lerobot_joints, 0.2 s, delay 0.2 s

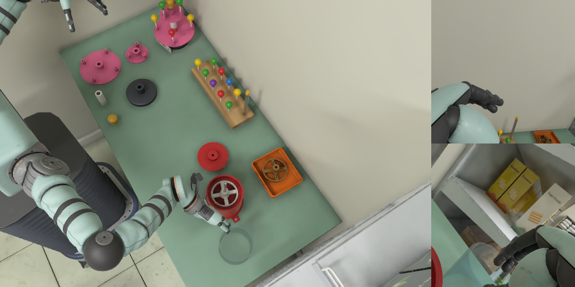R joints 47 111 -71 117 63 -92 156, 365 -623 139, 15 -34 -93, 14 -92 36, 26, tips 13 21 104, 18 58 105, 4 60 105. L joints 94 44 -23 113 -134 97 -105, 405 -27 523, -6 -85 -53, -100 8 -2, 81, tips 13 10 103, 18 -89 104, 3 -89 105. Torso joints 266. Camera 201 -787 1335, 25 30 -92, 75 -66 0
{"right_j1.pos": 46.7, "right_j2.pos": 110.9, "right_j3.pos": -70.6, "right_j4.pos": 117.4, "right_j5.pos": 63.1, "right_j6.pos": -91.6, "right_j7.pos": 155.6, "right_grip.pos": 32, "right_thumb_x.pos": 12.9, "right_thumb_y.pos": 20.6, "right_thumb_z.pos": 104.4, "right_index_x.pos": 17.8, "right_index_y.pos": 57.7, "right_index_z.pos": 105.3, "right_middle_x.pos": 3.7, "right_middle_y.pos": 60.1, "right_middle_z.pos": 105.0, "left_j1.pos": 93.7, "left_j2.pos": 43.9, "left_j3.pos": -23.1, "left_j4.pos": 113.1, "left_j5.pos": -133.7, "left_j6.pos": 97.2, "left_j7.pos": -105.2, "left_grip.pos": 100, "left_thumb_x.pos": 12.7, "left_thumb_y.pos": 10.3, "left_thumb_z.pos": 103.3, "left_index_x.pos": 17.8, "left_index_y.pos": -89.0, "left_index_z.pos": 104.3, "left_middle_x.pos": 3.4, "left_middle_y.pos": -89.5, "left_middle_z.pos": 105.3, "t1.pos": 266.4}

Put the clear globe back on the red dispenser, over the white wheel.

{"right_j1.pos": 45.5, "right_j2.pos": 108.3, "right_j3.pos": -71.5, "right_j4.pos": 115.2, "right_j5.pos": 63.0, "right_j6.pos": -98.0, "right_j7.pos": 156.4, "right_grip.pos": 33, "right_thumb_x.pos": 12.9, "right_thumb_y.pos": 19.6, "right_thumb_z.pos": 104.4, "right_index_x.pos": 17.8, "right_index_y.pos": 58.7, "right_index_z.pos": 105.3, "right_middle_x.pos": 3.7, "right_middle_y.pos": 59.6, "right_middle_z.pos": 105.0, "left_j1.pos": 93.6, "left_j2.pos": 44.0, "left_j3.pos": -23.1, "left_j4.pos": 113.1, "left_j5.pos": -133.6, "left_j6.pos": 97.2, "left_j7.pos": -105.2, "left_grip.pos": 100, "left_thumb_x.pos": 12.7, "left_thumb_y.pos": 10.2, "left_thumb_z.pos": 103.3, "left_index_x.pos": 17.8, "left_index_y.pos": -89.0, "left_index_z.pos": 104.3, "left_middle_x.pos": 3.4, "left_middle_y.pos": -89.5, "left_middle_z.pos": 105.3, "t1.pos": 266.4}
